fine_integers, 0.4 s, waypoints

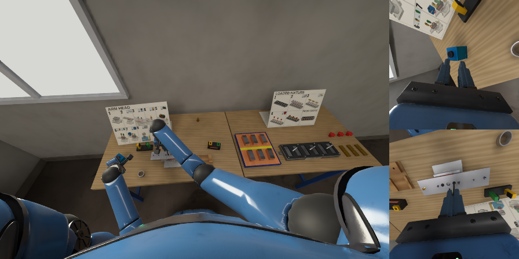R 507 146 171, 1 0 -100, 0 100 0, 4. L 450 431 143, 61 36 -71, -59 -38 -71, 22. Base. Camera 104 -5 889, 60 -4 -80, -7 -100 0
50693,14573,17133,-49,31344,-11,426,44984,43139,14285,-21159,11675,-5068,2248,0,0,0

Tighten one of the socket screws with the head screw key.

50664,14603,17143,-14026,28028,49,0,45001,43139,14271,-21160,11676,-5065,2248,0,-4,-1
